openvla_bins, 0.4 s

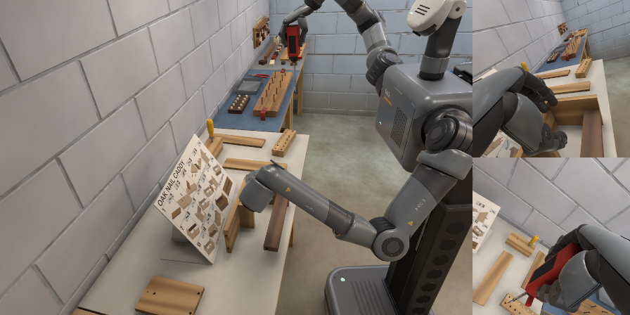R 214 -428 1170, 8 82 57, -93 -14 34, 35, tips 17 22 123, 26 74 124, 6 73 125, -15 70 121. L 100 107 1011, 32 50 80, 26 77 -58, 40, tips 17 -18 123, 26 -75 125, 6 -75 124, -15 -76 121. Base. Camera 892, -8 -82 -57

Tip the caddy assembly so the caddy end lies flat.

128 128 128 128 128 128 54 128 128 128 128 128 128 128 128 128 128 128 128 136 111 189 110 149 180 107 128 128 128 128 128 128 128 128 128 128 128 128 128 128 128
